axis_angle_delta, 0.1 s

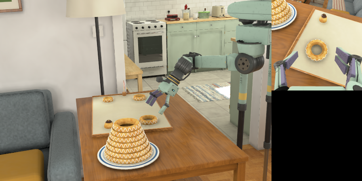R 726 -128 75, 62 -13 -77, -10 -99 9, 108. Base. Camera 1523 1100 614, -47 -83 -29, -86 51 -5

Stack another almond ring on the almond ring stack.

position: 0.3 0.0 -0.3; rotation: -0.36 0.79 -0.49 0.1
base: 0.0 0.0 0.0
